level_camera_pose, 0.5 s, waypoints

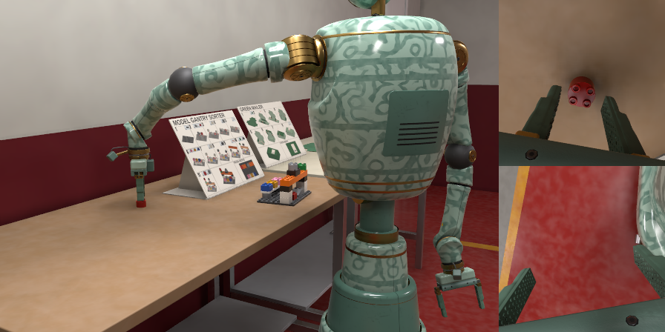R 673 763 1531, 22 96 -20, -98 21 -3, 110. L -350 403 1611, 1 100 -1, -15 1 99, 46. Base. Camera 1301, 0 19 98, 100 1 0
R668691633522596480402521497110 L412601653501600499485501599046 B500500500

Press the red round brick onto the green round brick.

L412606653500600499485501599046
